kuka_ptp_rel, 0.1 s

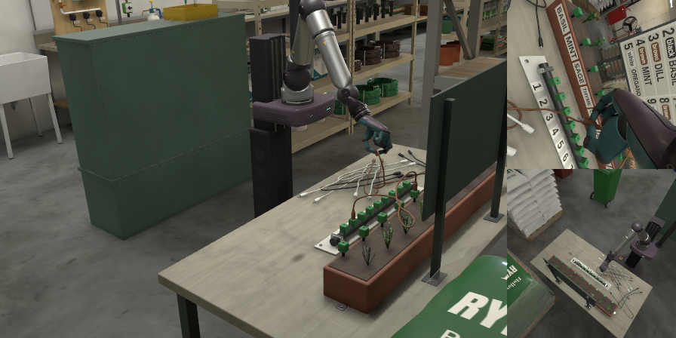R joints 34 34 9 110 -52 -12 -5, 559 -207 176, 19 -42 -89, 92 39 2, 1, tips 17 35 106, 19 57 108, 7 45 63, -10 43 56, -22 42 50. Torso joints 740. Base. Camera 1400 -1743 845, -63 68 -38, 75 66 -6

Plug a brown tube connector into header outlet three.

PTP_REL {A1 0.58, A2 0.65, A3 0.28, A4 -0.48, A5 -3.15, A6 -1.64, A7 -1.22}
GRIP(0.0)
